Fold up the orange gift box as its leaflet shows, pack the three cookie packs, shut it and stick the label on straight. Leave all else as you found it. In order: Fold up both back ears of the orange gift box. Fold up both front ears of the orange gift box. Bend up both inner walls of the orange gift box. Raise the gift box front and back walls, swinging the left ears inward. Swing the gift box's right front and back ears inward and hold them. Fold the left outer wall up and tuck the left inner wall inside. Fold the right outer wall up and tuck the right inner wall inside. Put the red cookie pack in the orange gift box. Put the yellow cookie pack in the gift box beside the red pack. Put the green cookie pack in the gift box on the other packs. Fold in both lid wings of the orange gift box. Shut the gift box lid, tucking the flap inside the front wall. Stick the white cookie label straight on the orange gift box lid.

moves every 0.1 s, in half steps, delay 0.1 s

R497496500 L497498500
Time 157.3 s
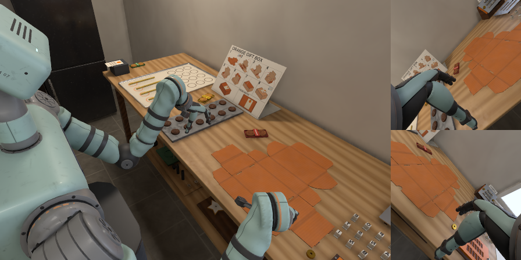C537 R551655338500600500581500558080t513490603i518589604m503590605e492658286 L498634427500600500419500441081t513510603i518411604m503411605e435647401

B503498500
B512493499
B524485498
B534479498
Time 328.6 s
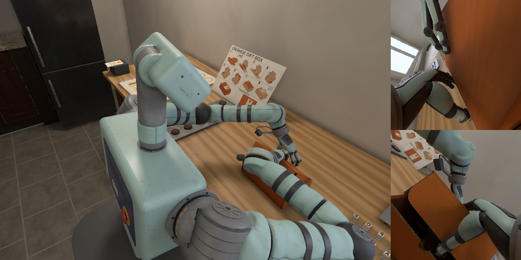C537 R569662403526594523571466562080t512494605i518589604m504589605e579631314 L587675425513599508444501583064t513499604i519422606m503423605e499639455

R511496509m499500500
R511498506501500498500t500501501
R509498505502500497500
R506498505502500497500t500502500
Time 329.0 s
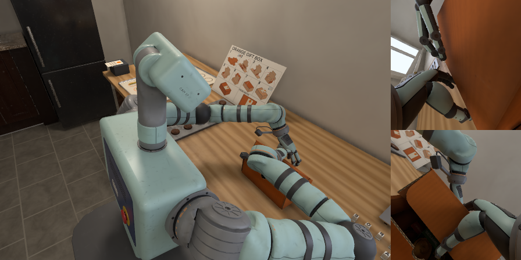C537 R572662404526594522571466562080t513491603i518588604m503589605e579630314 L587675425513599508444501583064t513499604i519423605m503423605e499639455

R505496504t499502500 Li501500500
Li500500499
hold
Rt499502500
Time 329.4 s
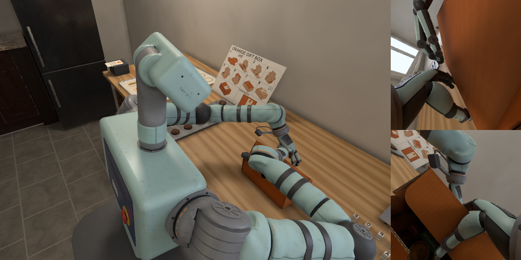C537 R573662405527594523571465561080t513489602i518588604m503589605e579630314 L587675425513599508445501583063t513499604i518423605m503423605e499639455

R498498499501500498500t499502501i500497501m500497500 Li500499500
R500502500504500495500i500491501m500492500 Li500499501
R500504500507502491500t500503502i500488501m500488500
R495504496509502489500i500490500m500489500 Li501499501
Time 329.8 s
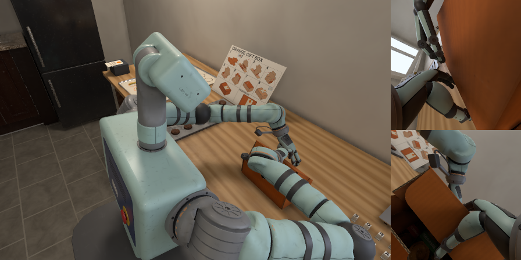C537 R573662405529592525570462560080t513489602i518582606m503584605e579631314 L587675424513599508445501583064t513499604i517422605m503423605e499639455

R491504493510500490500t500510503i500501500m500501500
R488502493 Li501500500
R489502494t500513502i500499500m500501500
R489504494499500502500t500511501m500497500
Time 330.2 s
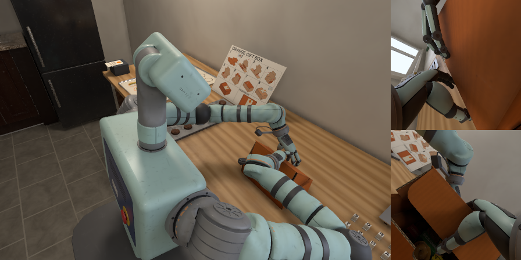C537 R572663404534589529568455558073t513495605i518580606m503582605e577634312 L587675424513599508445501583064t513499604i518422606m503423605e499639455

R489506494495500506500t500510501i500494500m500496500
R489504494491500508500t500508501i500491501m500496500e503490502
R489506494490500510500t500508500i500488501m500494500
R489508494487500513500t500509500i500486501
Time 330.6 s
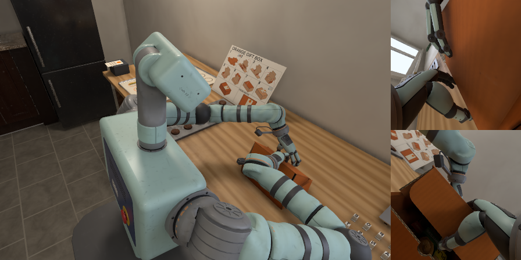C537 R570664403531591526570460559069t513501605i518582605m503581605e577634313 L587675424514599508445501583064t513499604i518422606m503423605e499639455

R489508494488498516500t499510500i500485501
R489504494489498514500m501494500 Li499500500
R489500494488500511500t499502500i500494501m501498500
R491498495t499501500i500495500
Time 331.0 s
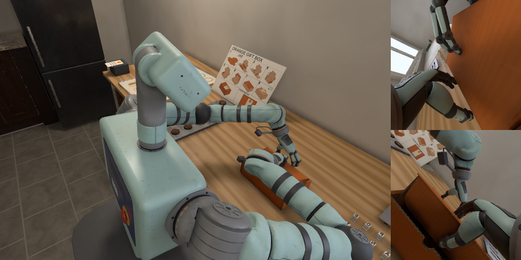C537 R568666402522596519573471562060t513504605i518576606m503577605e578633313 L587675424513599508445501583064t513499604i518422606m503423605e499639455

R494498498498500503500
Rm500498500
hold
hold
